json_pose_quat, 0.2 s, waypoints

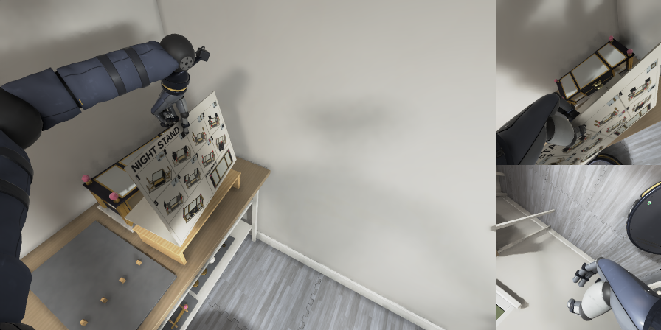R 57 -382 138, 90 -44 4, -2 -13 -99, 30, tips 15 24 125, 24 69 125, 6 69 126, -10 40 66, -21 39 60. L 611 325 468, -7 -26 -96, -24 -93 27, 0, tips 15 -41 124, 19 -53 124, 6 -52 124, -10 -43 56, -22 -41 51. Base. Head 13 44. Camera 131 20 840, 70 17 -69, 23 -97 0
{"right": {"position": [0.057, -0.382, 0.138], "rotation": [0.341, -0.403, 0.563, -0.636], "gripper": 0.030, "thumb": [0.015, 0.024, 0.125], "index": [0.024, 0.069, 0.125], "middle": [0.006, 0.069, 0.126], "ring": [-0.010, 0.040, 0.066], "little": [-0.021, 0.039, 0.060]}, "left": {"position": [0.611, 0.325, 0.468], "rotation": [0.135, 0.983, -0.122, -0.020], "gripper": 0.000, "thumb": [0.015, -0.041, 0.124], "index": [0.019, -0.053, 0.124], "middle": [0.006, -0.052, 0.124], "ring": [-0.010, -0.043, 0.056], "little": [-0.022, -0.041, 0.051]}, "base": [0.000, 0.000, 0.000], "head": [0.235, 0.762]}

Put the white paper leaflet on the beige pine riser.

{"right": {"position": [0.057, -0.383, 0.138], "rotation": [0.342, -0.402, 0.562, -0.637], "gripper": 0.031, "thumb": [0.015, 0.023, 0.124], "middle": [0.005, 0.069, 0.125], "ring": [-0.010, 0.040, 0.065]}, "left": {"position": [0.636, 0.364, 0.401], "rotation": [0.130, 0.982, -0.139, -0.018], "thumb": [0.017, -0.068, 0.110], "index": [0.019, -0.035, 0.117], "middle": [0.005, -0.040, 0.117], "ring": [-0.011, -0.042, 0.056], "little": [-0.021, -0.040, 0.052]}, "base": [0.000, 0.000, -0.001], "head": [0.233, 0.762]}
